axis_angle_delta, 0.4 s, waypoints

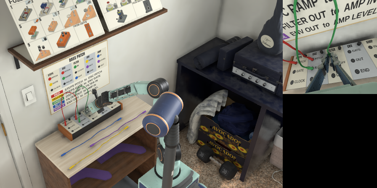R 658 70 77, 67 5 -74, 6 -100 -2, 9. Base. Camera -744 1004 1532, 55 -56 -62, -70 -71 1

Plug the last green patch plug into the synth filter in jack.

position: 0.0 0.0 0.0; rotation: -0.13 -0.92 0.38 0.1; gripper: 2.4
base: 0.0 0.0 0.0
